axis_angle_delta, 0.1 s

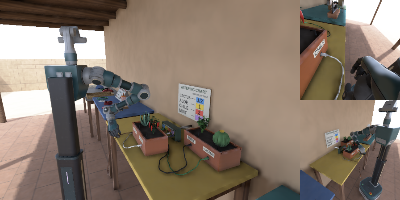R 125 -277 81, 6 -39 -92, -99 -13 -1, 17, tips 17 25 106, 17 69 108, 7 44 74, -10 40 66, -21 40 59. Base. Camera -996 -569 626, 97 5 -23, 5 -100 -1

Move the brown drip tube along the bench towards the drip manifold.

position: 0.0 0.0 0.0; gripper: 1.7; thumb: 0.0 0.0 0.0; middle: 0.0 0.0 0.0; ring: 0.0 0.0 -0.1; little: 0.0 0.0 0.0
base: -0.4 -0.6 6.9
